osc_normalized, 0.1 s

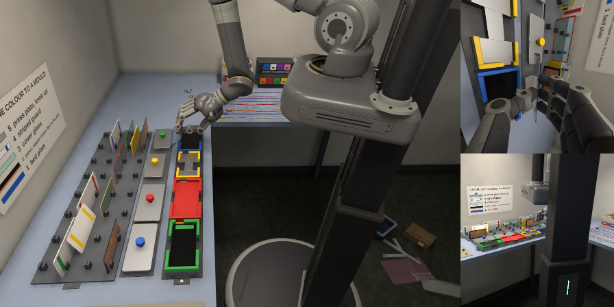R 543 -93 107, 70 29 -66, 61 26 75, 0, tips 0 -10 175, 30 9 178, 0 9 178, -30 10 178. Base. Camera 82 784 712, 24 -77 -59, -95 -32 4

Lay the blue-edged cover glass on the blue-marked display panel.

[-0.035, -0.090, -0.023, 0.008, -0.017, -0.006, 1.00, 0.000, 0.000, 0.000, 0.000, 0.000, 0.000, 0.000, 0.000, 0.000, 0.000, 0.000, 0.000, 0.000, 0.000, 0.000]
